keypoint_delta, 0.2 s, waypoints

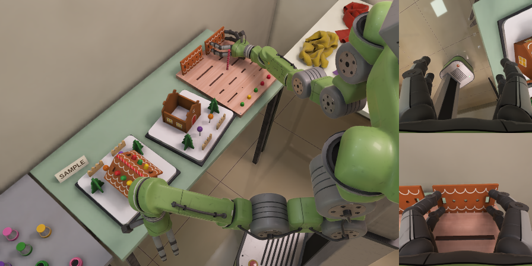R 99 1050 1229, -76 18 63, 64 0 77, 88, tips 18 -53 147, 18 51 147, -18 52 147, -18 -52 147. L -112 964 316, 0 100 0, -43 0 90, 126, tips 18 74 147, 18 -74 147, -18 -74 147, -18 74 147. Base. Camera 1100, 0 83 56, 100 0 0

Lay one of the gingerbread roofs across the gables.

R500500500476499471524499529t500454482i500549483m500548484r500451483 L500500500 B500500500
